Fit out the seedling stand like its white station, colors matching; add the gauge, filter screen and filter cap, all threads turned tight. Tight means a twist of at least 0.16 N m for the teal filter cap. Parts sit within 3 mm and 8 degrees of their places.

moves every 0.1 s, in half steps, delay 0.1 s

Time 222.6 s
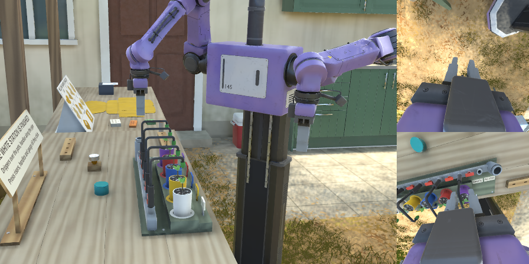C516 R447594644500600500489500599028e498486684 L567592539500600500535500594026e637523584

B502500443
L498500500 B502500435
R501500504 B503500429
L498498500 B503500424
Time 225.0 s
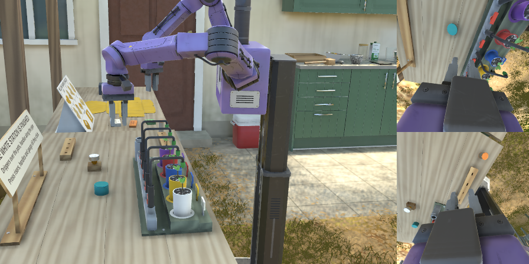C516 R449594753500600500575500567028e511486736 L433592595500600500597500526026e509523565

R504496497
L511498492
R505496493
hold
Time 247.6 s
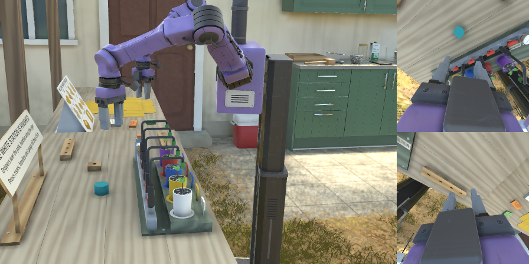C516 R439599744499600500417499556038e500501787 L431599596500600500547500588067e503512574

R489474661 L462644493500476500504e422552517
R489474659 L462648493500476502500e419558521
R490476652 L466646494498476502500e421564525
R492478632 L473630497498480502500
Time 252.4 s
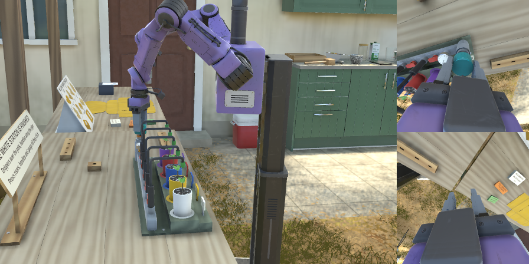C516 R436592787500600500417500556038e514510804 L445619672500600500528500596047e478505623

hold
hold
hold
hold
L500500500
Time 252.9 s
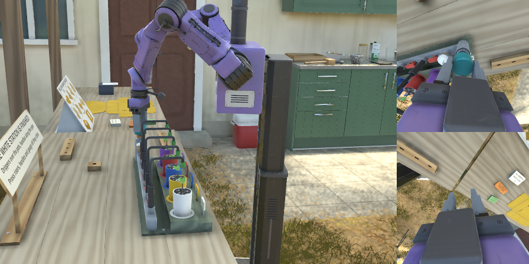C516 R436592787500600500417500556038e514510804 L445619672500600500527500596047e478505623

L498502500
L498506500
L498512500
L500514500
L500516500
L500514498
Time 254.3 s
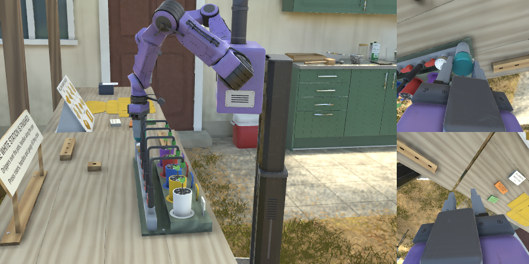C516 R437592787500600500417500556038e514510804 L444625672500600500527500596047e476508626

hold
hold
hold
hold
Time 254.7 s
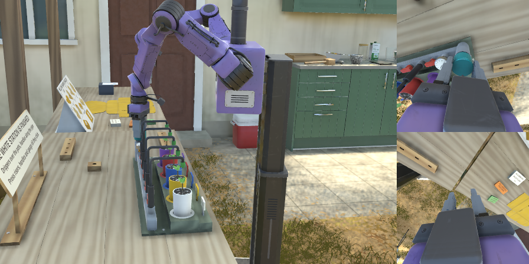C516 R436592787500600500417500556038e514510804 L444625672500600500527500596047e476508626

L500500500500512500500
L500500500500552500500
L500502500500596500500
L500502500500626500500
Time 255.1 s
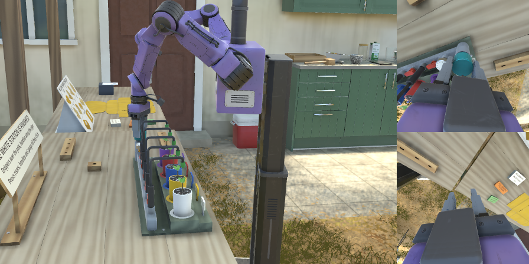C516 R436592787500600500417500556038e514510804 L444625673500600500556500583047e475509623

L500502500500638500500
L500502498500640500500
L500502498500640500500
L500502498500640500500
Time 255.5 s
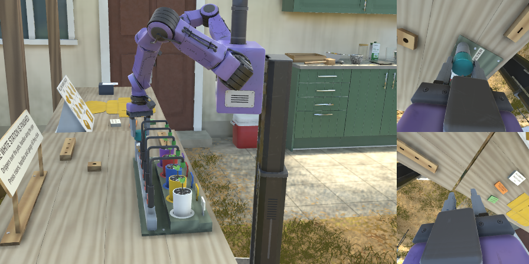C516 R436592787500600500417500556038e514510804 L444625673500600500596500528047e472515615

L500504498500640500500
L498504498500642500500
L498502498500642500500
L498502498500642500500
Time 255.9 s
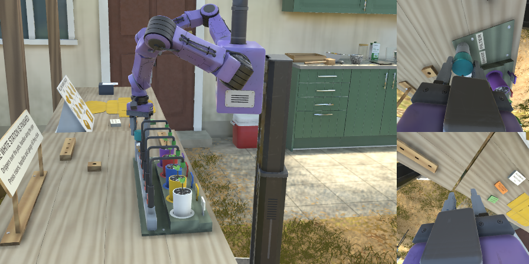C516 R436592787500600500417500556038e514510804 L445625673500600500587500450047e470522609

L498504498500640500500
L498504498500640500500
L496504499500642500500
L496502499500642500500
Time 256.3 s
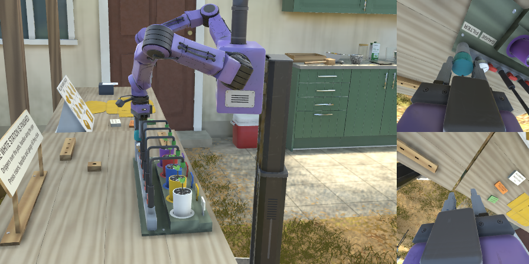C516 R436592787500600500417500556038e514510804 L445625672500600500515500401047e468528604

L496502499500642498500
L496504501500640498500
L496504501500640500500
L496502501500640500500
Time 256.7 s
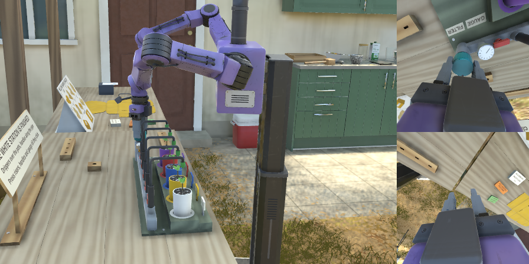C516 R436592786500600500417500556038e514510804 L445625672500600500448500414047e468533601

L496502501500642500500
L496502501500642500500
L496502501500628500500
L498502502500588500500
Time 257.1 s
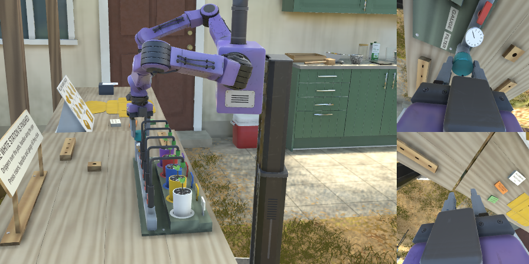C516 R436592786500600500417500556038e514510804 L445625672500600499403500477047e468538599

L498502502500546500500
hold
hold
hold
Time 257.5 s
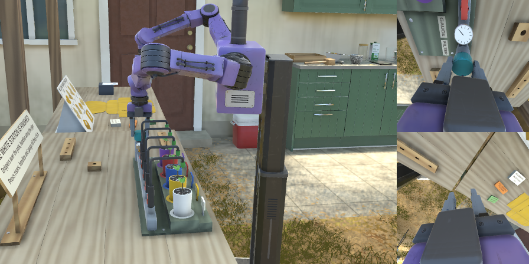C516 R436592786500600500417500556038e514510804 L444625672500600499400500497047e468539598

L498502502500450500515e499498504
L496500503500400500500
L499500504500358500500
L500498502502346500500e503458518
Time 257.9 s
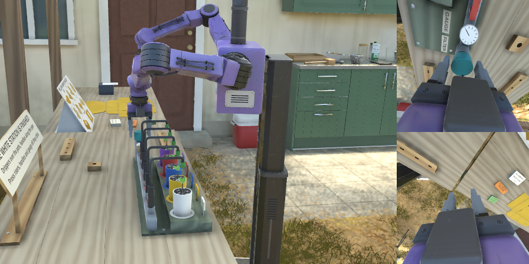C516 R436592787500600500417500556038e514510804 L444626673500600499410500456062e467537600

L502498502500342502500
L500498500500342500500e504458522
L500498500500342500500
L498500500500342500500
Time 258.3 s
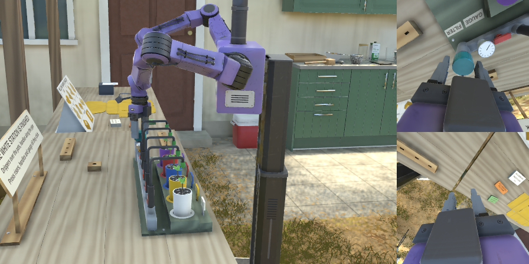C516 R436592787500600500417500556038e514510804 L444625673500600500489500401062e468530603

L500500500500342500500e509452535
L500500500500342500500
L502498498500340500500
L500498498500340500500e515448546
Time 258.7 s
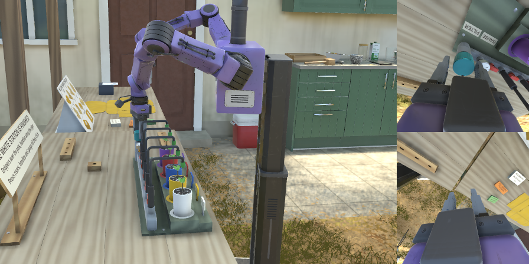C516 R436592787500600500417500556038e514510804 L444625673500600500562500422062e470521610

L500500498500342500500
L500500500500342500500
L500500500500342498500e522452561
L500498500500342498500
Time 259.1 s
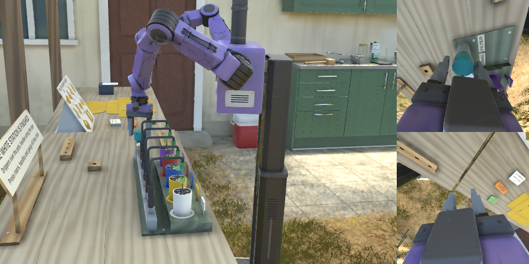C516 R436592787500600500417500556038e514510804 L444625673500600500600500500062e473512619

L500498500500342500500e526460564
L500498500500342500500
L500500500500342500500
L500500500500342500500
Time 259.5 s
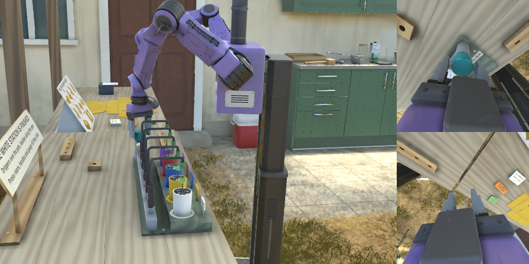C516 R436592787500600500417500556038e514510804 L444625673500600500553500585062e477506630

L498500500500342500500
L498500500500342500500
L500500500500344500500e530486564
L500500498500360500482
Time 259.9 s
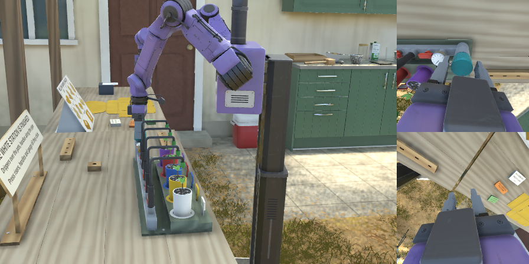C516 R436592787500600500417500556038e514510804 L444625673500600500478500597062e483502642

L500500498500442500500
L500500498500538500500
L498500502500614500500
L498500502502648500500
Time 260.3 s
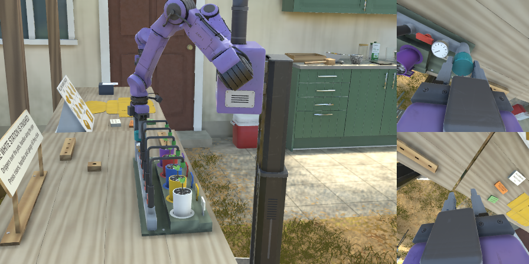C516 R436592787500600500417500556038e514510804 L444625672500600500472500596047e483502643

L498500502502658500500
L498500502502660500500e463526421
L498500502500660500500
L498500502500660500500
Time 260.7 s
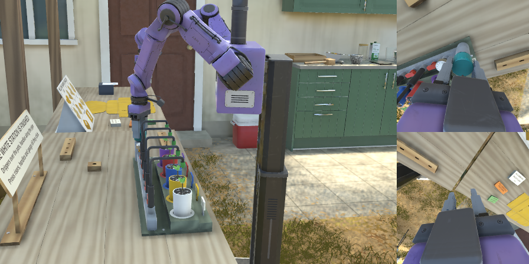C516 R436592786500600500417500556038e514510804 L444626673500600500566500575047e478505631

L498500500502658500500e467544421
L498500500502658500500
L498500500502658500500
L498500500500658500500e475556429
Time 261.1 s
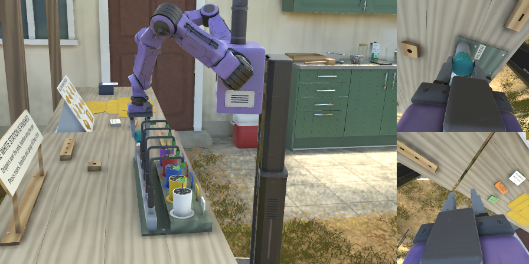C516 R436592787500600500417500556038e514510804 L444626673500600500600500495047e473512620

L498500500500658500500
L498500500500658500500
L496500501502658500500
L496500501502658500500e487556452
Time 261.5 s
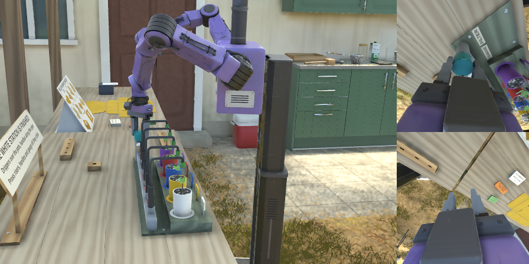C516 R436592786500600500417500556038e514510804 L445626673500600500568500426047e470521610

L496500501500658500500
L496500501500660500500e490556459
L496500501500660500500
L496500503500658500500
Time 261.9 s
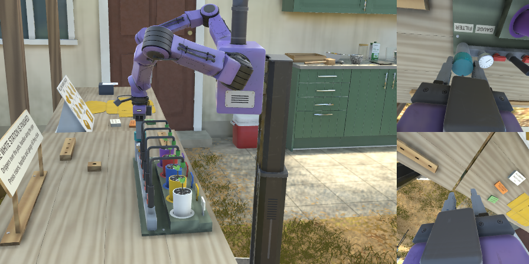C516 R436592786500600500417500556038e514510804 L445626672500600500473500404047e468529604

L496500503502658500500e495550472
L496500503502658500500
L496500503502658500500e497552474
L496500503502650500500
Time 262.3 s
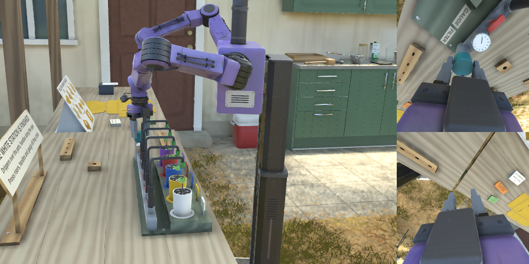C516 R436592786500600500417500556038e514510804 L445626672500600500408500460047e467537600

L496500503502610500500
hold
hold
hold
